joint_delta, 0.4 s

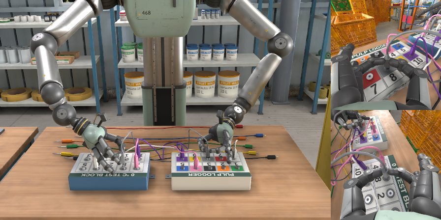R joints 48 42 -73 71 -38 26 121, 592 -115 113, 17 82 -55, 98 -20 1, 8, tips 0 -15 131, 23 78 146, 0 11 131, -23 77 145. L joints 37 50 -110 90 52 -3 143, 528 177 87, 84 -50 -23, -53 -84 -11, 6, tips 0 15 132, 23 -77 145, 0 -9 133, -23 -77 146. Torso joints 881. Base. Camera 1563 67 671, -92 -3 -38, -3 100 -2

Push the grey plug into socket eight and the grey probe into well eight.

R506478464452519520492492t500524480i500499500m500466467r500500500 L497486485464509504518494t500473476i500499500m500535464r500499499 T498 B500500500
